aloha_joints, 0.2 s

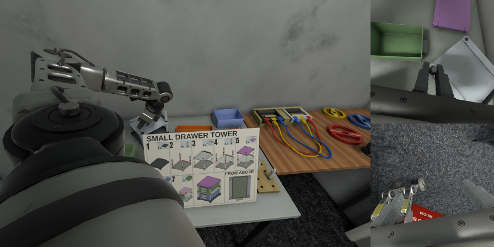R joints -5 110 9 106 110 -88 18, 358 -428 353, 0 0 -100, 0 -100 0, 110. L joints 76 97 -103 102 65 -92 -34, 205 597 163, -41 40 -82, 69 72 0, 13. Torso joints 469. Base. Head 56 40. Camera 88 70 592, 43 63 -64, 83 -56 0
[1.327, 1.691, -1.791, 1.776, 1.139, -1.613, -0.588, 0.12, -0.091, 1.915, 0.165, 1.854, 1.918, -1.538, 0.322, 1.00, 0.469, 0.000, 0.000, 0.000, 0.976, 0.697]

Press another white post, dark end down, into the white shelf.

[1.311, 1.692, -1.800, 1.733, 1.130, -1.575, -0.616, 0.00, -0.091, 1.914, 0.165, 1.853, 1.918, -1.538, 0.321, 1.00, 0.469, 0.000, 0.000, 0.000, 0.974, 0.697]
